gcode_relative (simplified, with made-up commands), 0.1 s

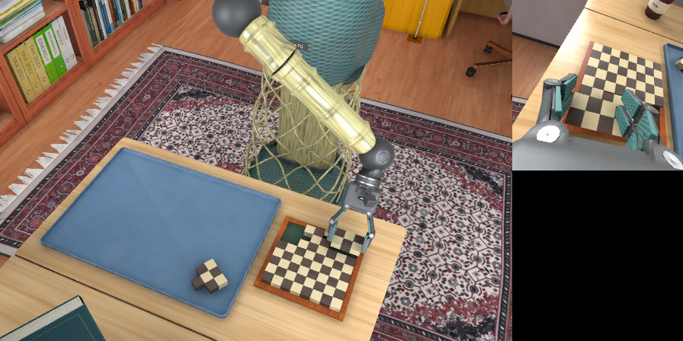R 741 328 80, 65 -2 -76, -3 -100 1, 76. Camera 1443 337 1057, -63 -24 -74, -37 93 2

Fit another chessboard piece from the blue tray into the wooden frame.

G91 G1 X-0.2 Y-0.1 Z-1.9 A0.0 B0.0 C0.0 S66.2
